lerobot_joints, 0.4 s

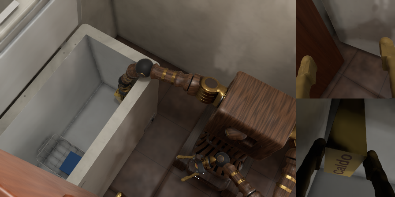R joints 109 80 -18 72 1 -19 6, 107 -703 404, 0 -5 -100, 100 4 0, 61. L joints 77 8 70 118 -1 63 91, 370 -162 641, 59 -69 -42, -76 -65 0, 100. Torso joints 125. Camera 665 -163 2186, -32 -21 -93, -53 85 -1
{"right_j1.pos": 108.7, "right_j2.pos": 80.1, "right_j3.pos": -18.3, "right_j4.pos": 71.6, "right_j5.pos": 1.3, "right_j6.pos": -18.6, "right_j7.pos": 6.2, "right_grip.pos": 61, "left_j1.pos": 76.8, "left_j2.pos": 8.0, "left_j3.pos": 69.8, "left_j4.pos": 118.2, "left_j5.pos": -1.2, "left_j6.pos": 62.9, "left_j7.pos": 91.1, "left_grip.pos": 100, "t1.pos": 124.6}

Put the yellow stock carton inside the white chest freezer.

{"right_j1.pos": 106.4, "right_j2.pos": 80.2, "right_j3.pos": -16.0, "right_j4.pos": 71.0, "right_j5.pos": 0.8, "right_j6.pos": -19.0, "right_j7.pos": 6.7, "right_grip.pos": 78, "left_j1.pos": 76.9, "left_j2.pos": 7.9, "left_j3.pos": 69.8, "left_j4.pos": 118.1, "left_j5.pos": -1.1, "left_j6.pos": 62.8, "left_j7.pos": 91.1, "left_grip.pos": 100, "t1.pos": 124.4}
